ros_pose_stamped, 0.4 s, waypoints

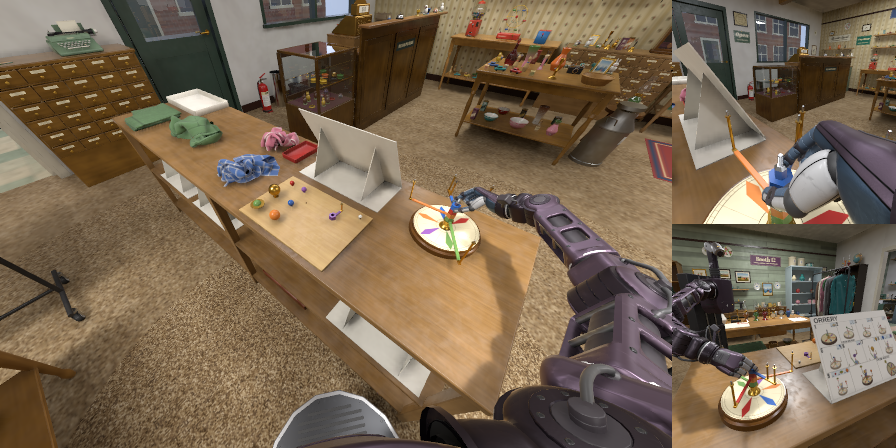R 567 -469 123, 33 60 -73, 93 -33 15, 13, tips 15 22 104, 13 57 106, 6 38 53, -9 36 47, -18 35 43. Base. Head -10 47. Camera 129 -18 590, 67 -12 -73, -17 -98 0
pose: {position: {x: 0.5672, y: -0.4687, z: 0.1231}, orientation: {x: -0.743, y: -0.559, z: -0.334, w: 0.153}}
gripper: {position: 0.0129}
thumb: {thumb_x: 0.0146, thumb_y: 0.0221, thumb_z: 0.1044}
index: {index_x: 0.0126, index_y: 0.0574, index_z: 0.1063}
middle: {middle_x: 0.0055, middle_y: 0.0378, middle_z: 0.0529}
ring: {ring_x: -0.0086, ring_y: 0.0359, ring_z: 0.0467}
little: {little_x: -0.0181, little_y: 0.0346, little_z: 0.0426}
base: {forward: 0.0000, left: 0.0000, turn_left: 0.000}
head: {pan: -0.174, tilt: 0.820}

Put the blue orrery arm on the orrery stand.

pose: {position: {x: 0.5672, y: -0.4686, z: 0.1229}, orientation: {x: -0.743, y: -0.559, z: -0.334, w: 0.153}}
gripper: {position: 0.0245}
thumb: {thumb_x: 0.0136, thumb_y: 0.0131, thumb_z: 0.1044}
index: {index_x: 0.0126, index_y: 0.0651, index_z: 0.1053}
middle: {middle_x: 0.0055, middle_y: 0.0361, middle_z: 0.0601}
ring: {ring_x: -0.0086, ring_y: 0.0344, ring_z: 0.0513}
little: {little_x: -0.0181, little_y: 0.0336, little_z: 0.0466}
base: {forward: 0.0001, left: -0.0001, turn_left: 0.001}
